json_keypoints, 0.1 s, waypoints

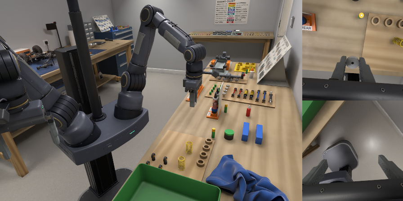R 310 -379 255, 0 1 -100, -39 -92 -1, 110. L 417 243 157, 0 0 -100, 31 -95 0, 27. Base. Camera 854 -449 589, -64 62 -45, 72 69 -7
{"right": {"points": [309.6, -379.7, 374.6, 334.9, -318.8, 255.1, 284.7, -438.7, 254.0]}, "left": {"points": [416.4, 243.5, 276.8, 423.8, 220.6, 156.9, 409.4, 265.3, 156.7]}, "base": [0.0, 0.0, 0.000]}

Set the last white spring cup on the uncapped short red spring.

{"right": {"points": [309.9, -380.0, 374.4, 335.2, -319.1, 254.9, 285.0, -439.0, 253.9]}, "left": {"points": [374.8, 307.4, 277.4, 381.1, 287.3, 157.4, 368.4, 326.5, 157.3]}, "base": [-0.1, 0.1, 0.000]}
